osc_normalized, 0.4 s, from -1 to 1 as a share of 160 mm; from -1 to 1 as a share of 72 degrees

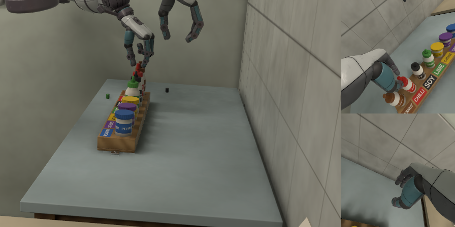R 778 68 337, 0 0 -100, 100 3 0, 46, tips 21 24 153, 34 91 154, 9 91 154. L 591 352 183, 2 -2 -100, -97 24 -3, 10, tips 21 -36 153, 23 -79 155, 9 -54 88. Base. Camera 1040 -1432 554, -17 94 -29, 98 20 7

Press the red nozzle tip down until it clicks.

[0.000, 0.000, 0.000, 0.000, 0.000, 0.000, 0.22, 0.000, 0.000, 0.000, 0.000, 0.000, 0.000, 0.000, 0.000, 0.000, -0.005, 0.002, 0.094, 0.000, 0.000, 0.000, 0.94, 0.003, -0.026, 0.000, 0.009, 0.036, 0.000, 0.000, 0.001, 0.027, 0.000, 0.000, 0.000]
